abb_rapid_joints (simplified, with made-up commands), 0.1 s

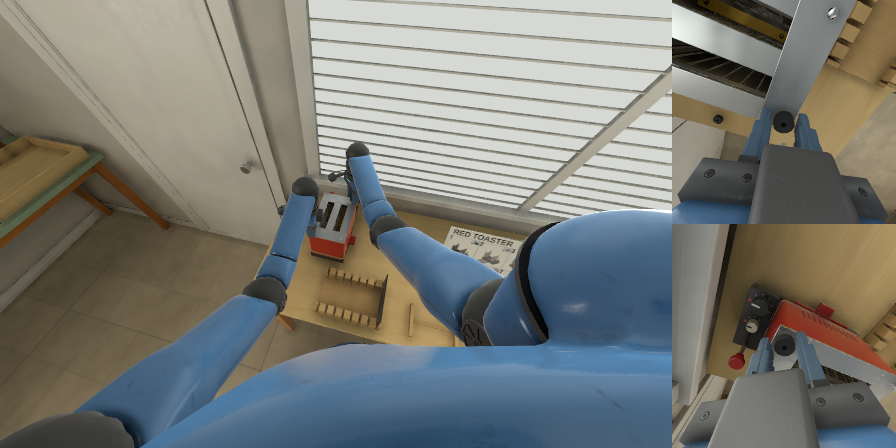R joints 4 43 54 0 -97 81, 672 -257 202, 0 0 -100, -100 -9 0, 31. L joints -29 35 68 0 -103 -81, 564 -58 200, 0 0 -100, -94 35 0, 31. Torso joints 800. Base. Camera 99 -20 914, 54 -15 -83, -27 -96 0
T_ROB_R: MoveAbsJ [4.0,42.7,54.4,0.2,-96.9,80.7], v10, fine, tool0;
T_ROB_R: g_MoveTo 31.4;
T_ROB_L: MoveAbsJ [-29.5,35.1,67.8,0.0,-103.0,-80.9], v10, fine, tool0;
T_ROB_L: g_MoveTo 31.5;
Set_torso [800.1];
Set_base [0.0,0.0,0.0];

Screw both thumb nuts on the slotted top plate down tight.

T_ROB_R: MoveAbsJ [4.1,42.7,54.4,0.3,-97.1,53.7], v10, fine, tool0;
T_ROB_L: MoveAbsJ [-29.5,34.9,68.1,0.1,-103.2,-53.9], v20, fine, tool0;
Set_base [0.1,0.1,0.0];
